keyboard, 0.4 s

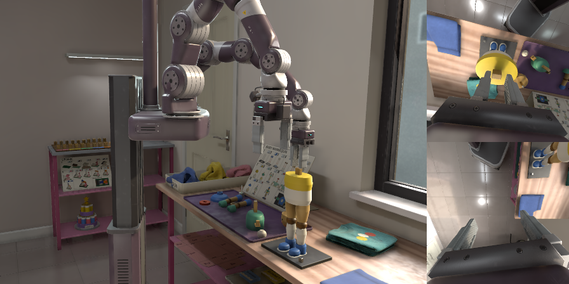R 158 166 1010, 0 100 0, 78 0 63, 94. L 302 275 1319, 0 100 0, -51 0 86, 32. Base. Camera 606, 0 15 99, 100 -1 0

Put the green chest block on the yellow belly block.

L> a8 f9 w83 k2 e6 j5 z6
